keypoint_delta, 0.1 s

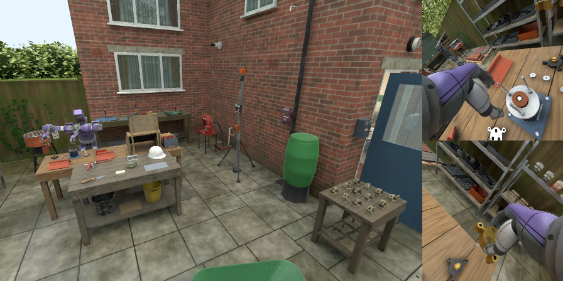R -2389 1060 2812, -4 100 -4, -72 -6 -70, 42, tips 15 17 125, 24 76 126, 6 72 126, -10 43 56. L -2065 1106 2920, 0 100 -5, 14 5 99, 64, tips 15 -7 125, 24 -86 125, 7 -86 125, -10 -40 66. Base. Camera 2097, 0 34 94, 100 -1 0

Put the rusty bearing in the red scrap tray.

R500498500489500490511502511t501523495i498489498m500488496r500500500 L467491498499500505497499496t500500500i500500500m500500500r500500499 B500500500
